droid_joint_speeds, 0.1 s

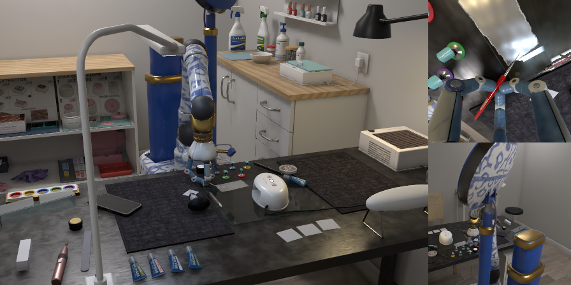R joints 17 9 -5 108 1 64 49, 425 -140 753, 0 1 -100, 32 -95 -1, 4, tips 0 -15 133, 6 4 132, -6 4 132. Torso joints 228. Base. Camera 1664 -792 1418, -82 46 -35, 49 87 0

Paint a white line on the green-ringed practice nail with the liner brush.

[0.00, 0.00, 0.00, -0.01, 0.00, 0.01, 0.05, 1.00, 0.000, 0.000, 0.000, 0.000, 0.000, 0.000, 0.000, 0.000, 0.000, 0.000, 0.000, 0.000, 0.00]
